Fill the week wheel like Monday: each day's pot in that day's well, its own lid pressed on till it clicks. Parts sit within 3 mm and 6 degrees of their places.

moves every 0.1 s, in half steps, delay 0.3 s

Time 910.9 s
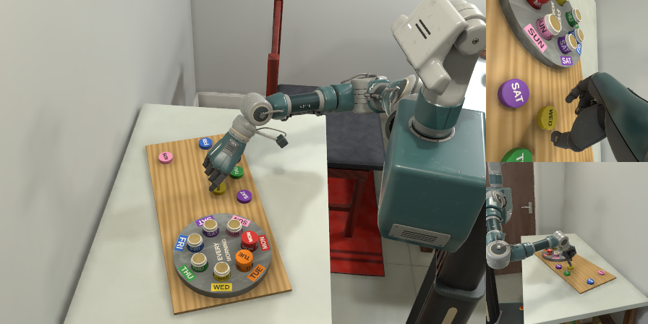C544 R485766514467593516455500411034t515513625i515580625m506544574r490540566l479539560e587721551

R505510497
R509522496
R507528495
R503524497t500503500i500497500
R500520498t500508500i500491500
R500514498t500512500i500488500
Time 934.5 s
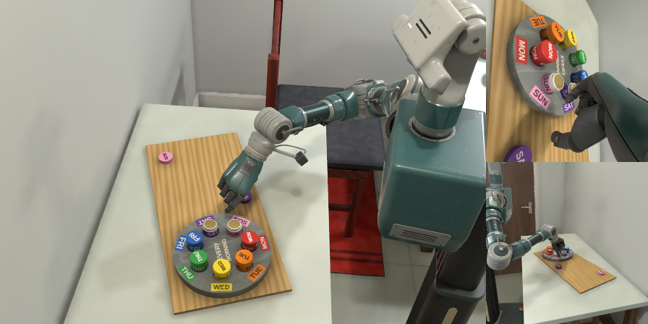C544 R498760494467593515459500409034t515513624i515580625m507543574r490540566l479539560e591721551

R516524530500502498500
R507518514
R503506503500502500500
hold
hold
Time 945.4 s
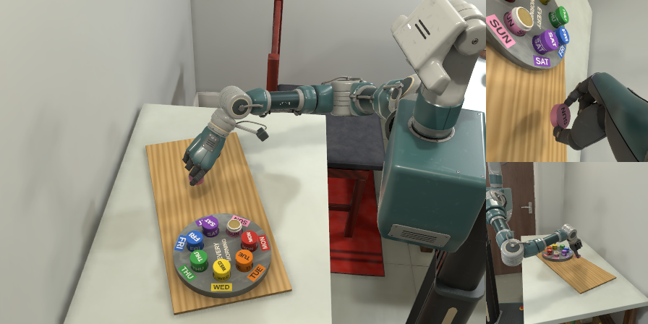C544 R475756504462591514466500406023t515521624i515572625m506545564r490542558l478541553e574722548

R563494414498488500500
R557496421500488500500
R549496431500490500500
R539498445500492498500
R530498460500494500500
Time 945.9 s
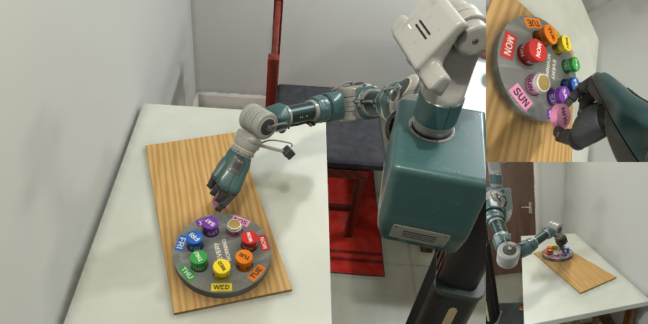C544 R490755482461591509477500403023t515521624i515572625m506545564r490542558l478541553e577725546

R516498477500496500500
R507498489
hold
hold
R500508498
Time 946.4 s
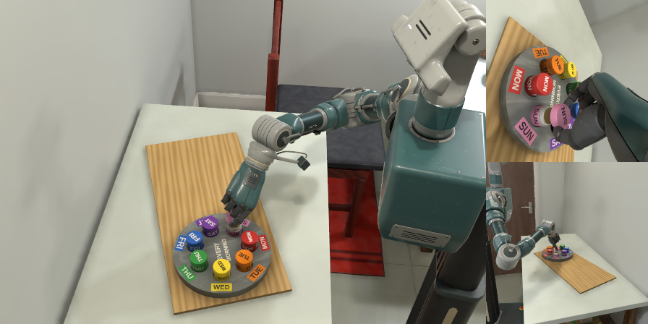C544 R496755473461592508481500402023t515521624i515572625m506545564r490542558l478541553e577728544

R500516498
R502520498
R502516498
R500514498
R500510498
R501510496
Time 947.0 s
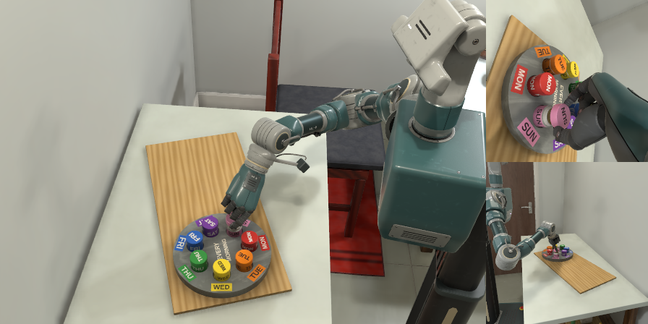C544 R497758473461592508481500402023t515521624i515572625m506545564r490542558l478541553e578729543

R501508496t501506499i501494499
R501506496t500502500i500498500
R502504498t500499500i500501500
Rt500499500i500501500
Rt500498500i500502500
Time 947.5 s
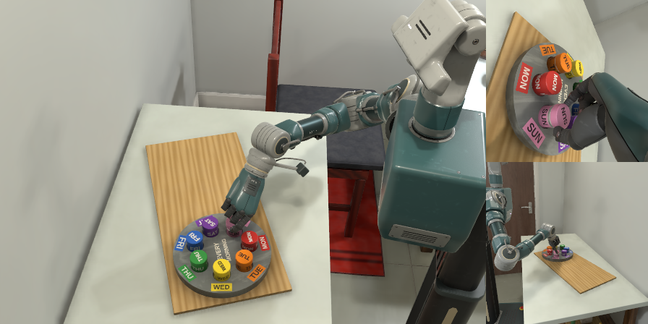C544 R496761473461592508481500402023t515520624i515572625m506545564r490542558l478541553e579730543

Rt500498500i500502500
Rt500498500i500503500
Rm500499504r500500502l500499502
R500496498m500499507r500498503l500498503
R500490498i500501500m500499507r500499506l500499502
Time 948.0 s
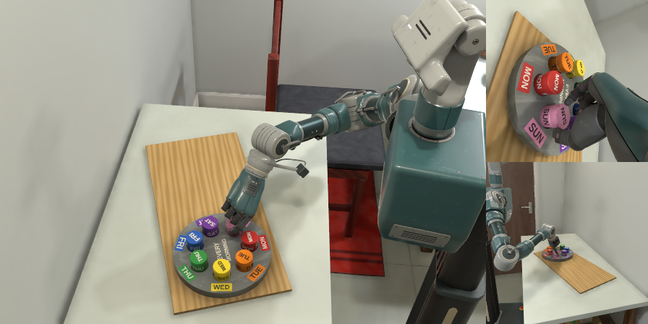C544 R497761473461592508481500402028t515517624i515575625m506545564r490542558l478541553e579730543

R501478496m500500505l500500502
R501470496500500498500t500503500i500497500m500500504r500500505l501499504e488488508
R500474498498502489500t500505500i500495500l501499504e480486506
R498484500495506478500t500505500i500495500e473490502
R496490499494508474500t500504500i500495500
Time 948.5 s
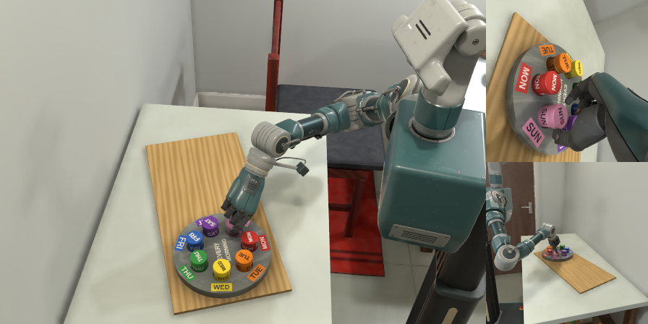C544 R496758473461592508481500402028t515517624i515577625m506544572r490540564l478540556e578729543

R494494499494506472500t500504500i500495500
R496496499494506472500t500504500i500495500
R496496499494508472500t500504500i500495500
R496498501494508472500t500504500i500495500
R496500499494506474500t500504500i500495500
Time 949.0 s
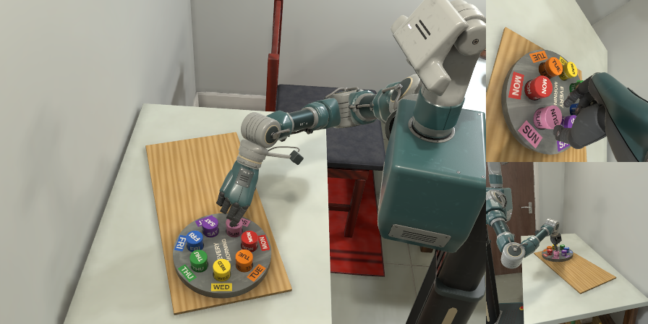C544 R496755473480598504476499403018t515523624i515569626m506543574r491540566l479539559e570727542

R498502500t500504500i500494500
R500500498499502494500t500504500i500494500
Rt500504500i501494500
Rt500504500i501494500
Rt500505500i501494500
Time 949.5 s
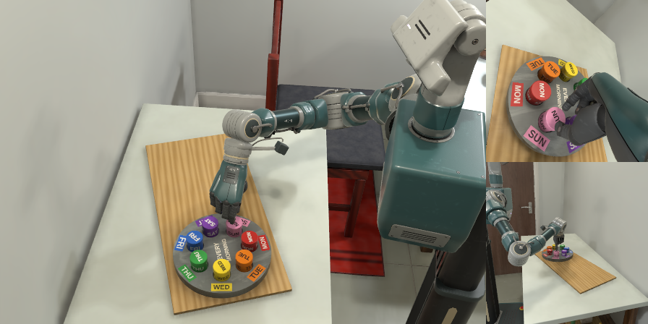C544 R496755474499600500471499404008t515529624i515561626m506544574r491540566l479539559e565727541

Rt500505500i501494500
Rt500505500
Rt500505500i500497499
R500502498t500505500
R502502498t500506500
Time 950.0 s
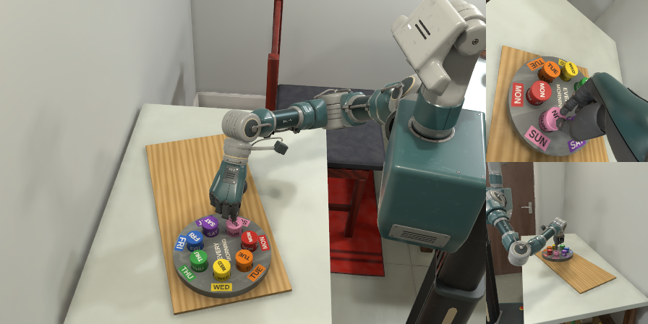C544 R496755474500600500471500404000t515536624i517553626m506544574r491540566l479539559e565727541

Rt500503499i500499500r500500499
Ri500501500
Rt500504498i500498499
Rt501506498i501495498m500500498r499500498l500501498
R500508498m500500497r500500497l500500498
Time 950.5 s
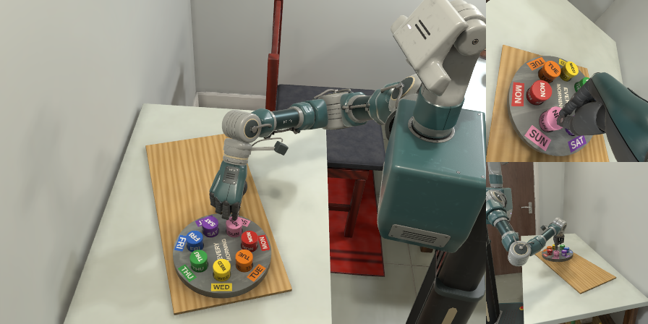C544 R496756474500600500471500404000t515539625i517551625m506544574r491540566l479539559e565727541

R498526498m500500497r500500497l500500497
R498536498m500500497r500501498l500500498
R500534498m500500497r500501498l500501498
R502534498t500507498i501493498
R500538498t501512496i502490496m500500498r500501498l500501498
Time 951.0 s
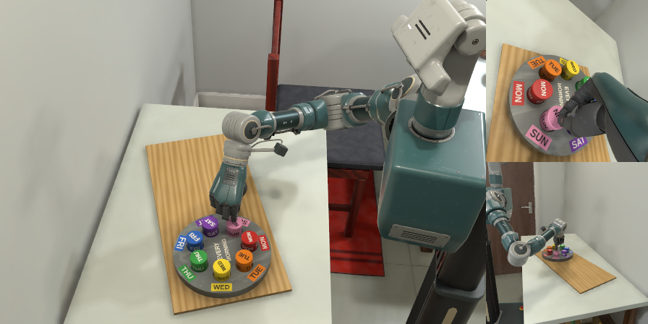C544 R496759474500600500471500404000t515540624i517551625m506544571r490540563l479539557e566728540

R500538498t501513496i502488496m500500497r500500497l500501498
Rm500500497r500500497l501501498
R502524498m500500497r500501497l500501498
R502498498m500500497l500501498
R486480497m500501498
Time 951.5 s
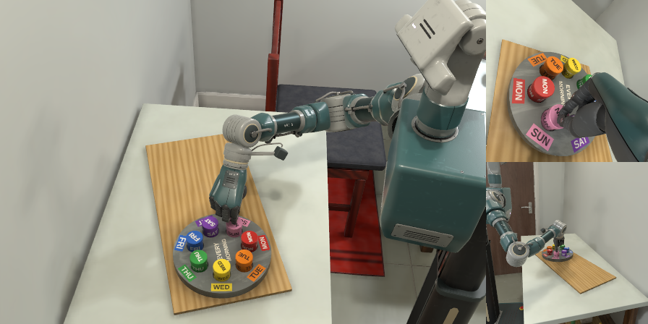C544 R495759474499600500471500404000t516540624i517550625m506544567r490541559l478541554e566728540

R460474497m500501498r499501498l500500499
R439482496t501511496i501489496r499501499
R431496495
R446510496
R474520498t501509497i501492497m500500501
